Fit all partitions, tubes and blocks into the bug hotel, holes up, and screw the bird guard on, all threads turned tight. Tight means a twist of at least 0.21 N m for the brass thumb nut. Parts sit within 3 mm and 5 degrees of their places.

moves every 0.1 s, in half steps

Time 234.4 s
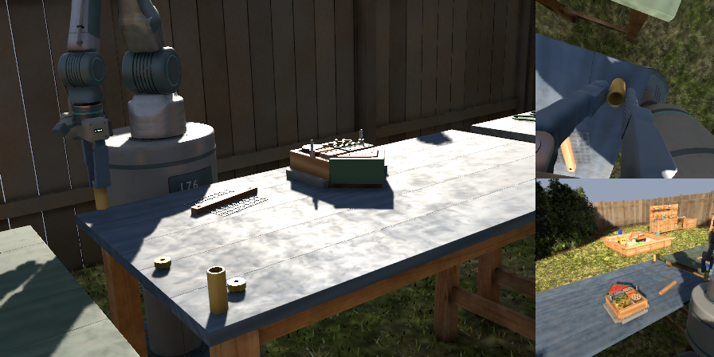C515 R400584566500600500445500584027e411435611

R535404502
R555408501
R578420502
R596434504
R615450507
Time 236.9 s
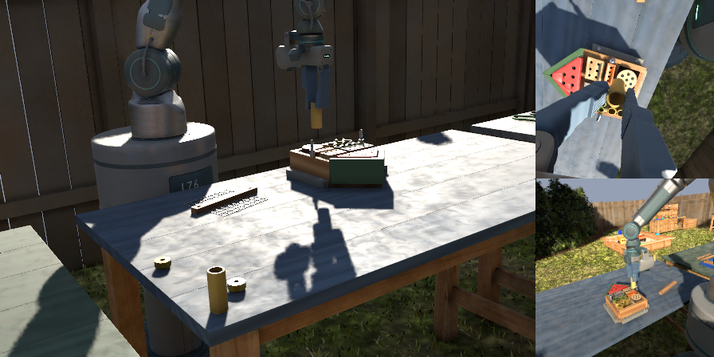C515 R528559632499600500445500584027e455434643

R544532582
R526536555504500498500
R514534533
R506528513
R499522504
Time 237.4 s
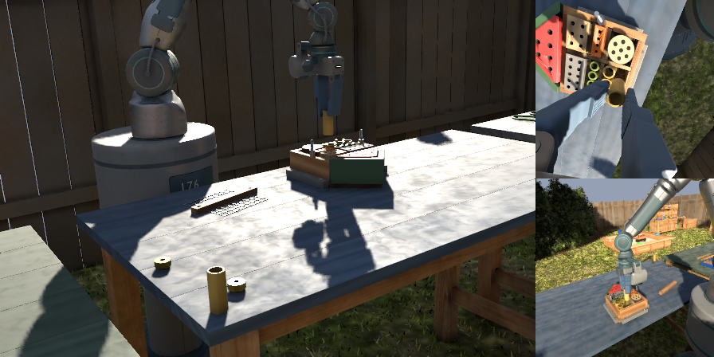C515 R535567645499600501445499584027e464438647

R497514501
R497510501
hold
hold
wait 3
R497498498
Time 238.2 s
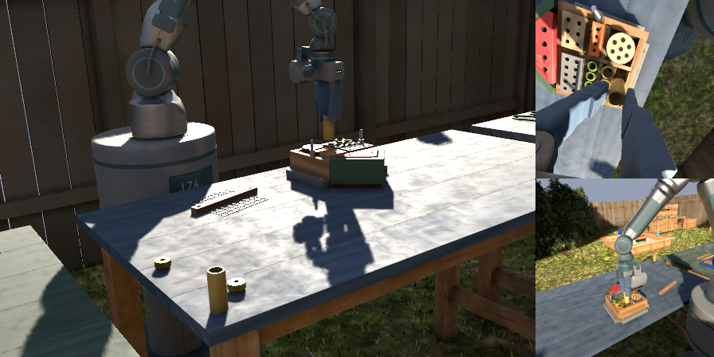C515 R535570645499600501445499584027e466439646

R495498497
hold
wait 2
R497498501
R497500501
R497502501
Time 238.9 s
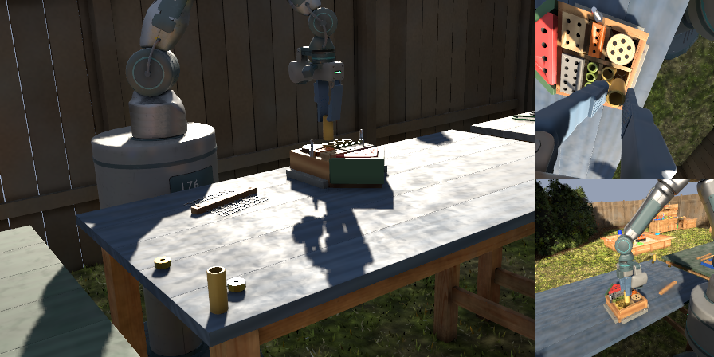C515 R534570645499600501445499584027e466439646

R497506501
R497508501
R496510499
R496508499
R497508501
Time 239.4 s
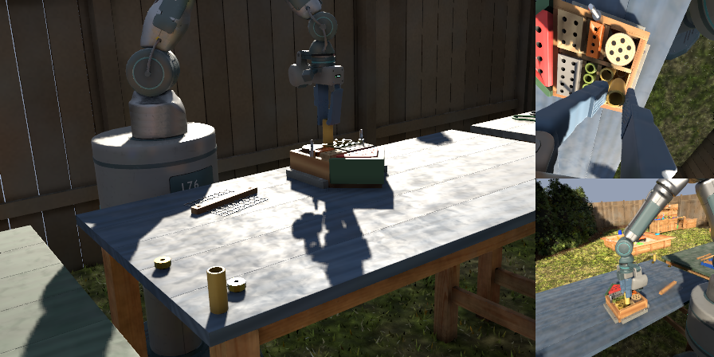C515 R534573645499600501445499584027e468440646

R497508501
R497510501
R498508499
R502506501
R501506503
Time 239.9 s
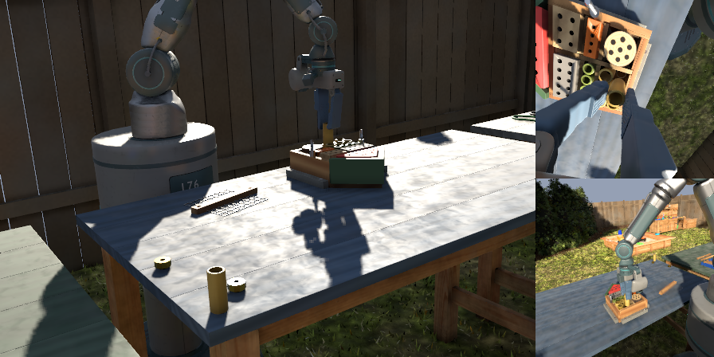C515 R534576645499600501445499584027e470441646

R501506506
R499506504
R502504504
R501506503
R501506503
